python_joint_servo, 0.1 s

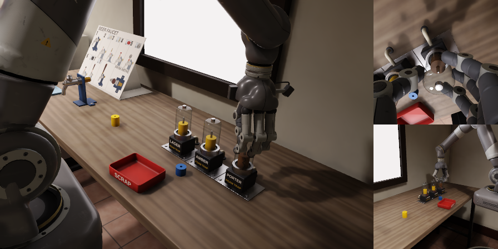R joints -5 21 -6 105 -15 63 96, 577 -1 131, 0 -1 -100, -42 -91 1, 42, tips 0 -29 175, 30 17 175, 0 36 179, -30 19 176. Torso joints 676. Camera 44 -416 485, 57 70 -43, 80 -60 6
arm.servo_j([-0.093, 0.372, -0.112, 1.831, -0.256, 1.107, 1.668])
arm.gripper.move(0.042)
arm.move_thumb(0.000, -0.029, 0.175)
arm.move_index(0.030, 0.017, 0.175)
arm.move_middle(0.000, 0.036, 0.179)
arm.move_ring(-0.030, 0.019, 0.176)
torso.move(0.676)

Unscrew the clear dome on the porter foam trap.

arm.servo_j([-0.022, 0.361, -0.030, 1.842, -0.286, 1.101, 1.233])
arm.gripper.move(0.027)
arm.move_thumb(0.000, -0.019, 0.172)
arm.move_middle(0.000, 0.025, 0.177)
arm.move_ring(-0.030, 0.017, 0.175)
